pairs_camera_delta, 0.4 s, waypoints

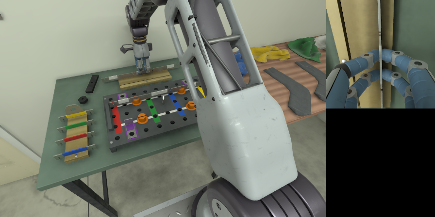R -102 -192 787, 0 68 73, -33 -69 64, 0, tips 18 -6 146, 18 6 145, -18 6 145, -18 -6 145. Camera 461, 0 -68 -73

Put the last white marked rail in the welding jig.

position x=+8 y=-35 z=-63 rotation rx=+0.4 ry=+0.5 rz=+0.4 thumb thumb_x=+0 thumb_y=+30 thumb_z=-20 index index_x=+0 index_y=-41 index_z=-32 middle middle_x=+0 middle_y=-40 middle_z=-31 ring ring_x=+0 ring_y=+39 ring_z=-30
